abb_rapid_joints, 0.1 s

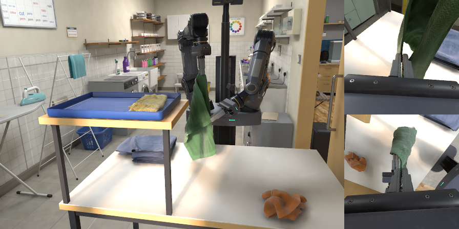R joints -29 39 -8 47 -11 98 80, 545 -73 1266, 5 7 -100, -86 -51 -8, 3. L joints -20 44 -17 99 87 40 -130, 568 -22 1053, 39 -78 -50, -90 -44 0, 3. Torso joints 589. Base. Camera 1798 93 1415, -94 -23 -27, -23 97 -3
T_ROB_R: MoveAbsJ [-29.4,38.7,-8.3,47.0,-11.1,97.9,80.4], vmax, fine, tool0;
T_ROB_R: g_MoveTo 3.0;
T_ROB_L: MoveAbsJ [-20.0,43.5,-17.0,98.9,86.9,39.9,-130.5], vmax, fine, tool0;
T_ROB_L: g_MoveTo 2.7;
Set_torso [589.4];
Set_base [0.0,0.0,0.0];

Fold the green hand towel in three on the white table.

T_ROB_R: MoveAbsJ [-29.4,38.7,-8.3,47.0,-11.1,97.9,80.5], vmax, fine, tool0;
T_ROB_R: g_MoveTo 4.1;
T_ROB_L: MoveAbsJ [-20.0,43.5,-17.0,98.9,87.0,39.8,-130.6], vmax, fine, tool0;
T_ROB_L: g_MoveTo 4.2;
Set_base [0.0,0.1,0.0];
